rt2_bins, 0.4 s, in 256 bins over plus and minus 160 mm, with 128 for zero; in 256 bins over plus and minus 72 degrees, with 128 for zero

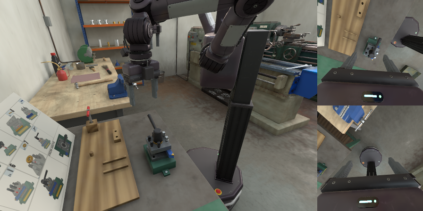R 443 -20 358, 0 0 -100, 0 -100 0, 110. L 277 528 256, 0 0 -100, -54 -84 0, 80. Base. Camera 60 961 481, 31 -83 -47, -94 -34 -3

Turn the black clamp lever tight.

1 128 128 128 128 128 128 0 128 128 128 128 128 128 69 128 128 128
